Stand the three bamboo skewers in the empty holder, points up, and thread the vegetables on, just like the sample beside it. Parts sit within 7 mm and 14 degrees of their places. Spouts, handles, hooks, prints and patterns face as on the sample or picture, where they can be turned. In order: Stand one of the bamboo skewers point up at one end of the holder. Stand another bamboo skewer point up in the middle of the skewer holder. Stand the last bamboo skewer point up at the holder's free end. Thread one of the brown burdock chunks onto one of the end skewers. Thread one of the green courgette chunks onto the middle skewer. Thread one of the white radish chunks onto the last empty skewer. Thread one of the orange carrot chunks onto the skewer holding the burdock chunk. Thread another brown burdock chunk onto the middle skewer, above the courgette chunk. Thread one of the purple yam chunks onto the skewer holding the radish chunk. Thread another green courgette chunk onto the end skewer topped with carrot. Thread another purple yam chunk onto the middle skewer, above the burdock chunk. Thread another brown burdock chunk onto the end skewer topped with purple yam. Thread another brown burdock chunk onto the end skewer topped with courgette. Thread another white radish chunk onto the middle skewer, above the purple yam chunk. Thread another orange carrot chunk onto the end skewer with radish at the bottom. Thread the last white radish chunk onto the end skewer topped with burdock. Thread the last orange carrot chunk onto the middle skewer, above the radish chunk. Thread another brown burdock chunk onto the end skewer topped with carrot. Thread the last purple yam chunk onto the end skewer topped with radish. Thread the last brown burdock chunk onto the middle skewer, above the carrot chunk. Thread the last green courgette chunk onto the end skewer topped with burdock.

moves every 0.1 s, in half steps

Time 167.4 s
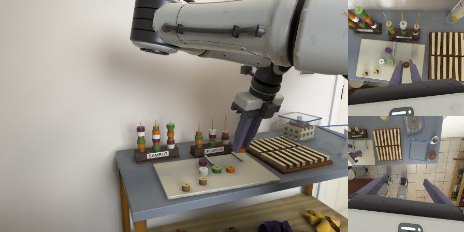C515 R631513414500600500599500514128e700457386 L546567418483594529587501549022e495490360

L490434588502516500500
L488434590502516500500e520470516
L486436590502516500500
L488442586502514500500
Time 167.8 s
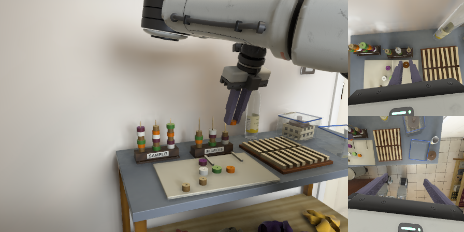C515 R631513414500600500599500514128e700457386 L544553438487594532592500538022e499484364

L490452578502512500500
L492468558502510500500
L494484536
L498496518
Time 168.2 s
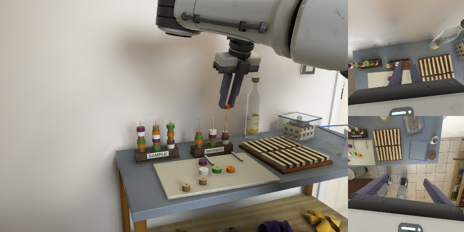C515 R631513414500600500599500514128e700457386 L543545451489594533595500532022e505483368

L500500506
hold
hold
hold
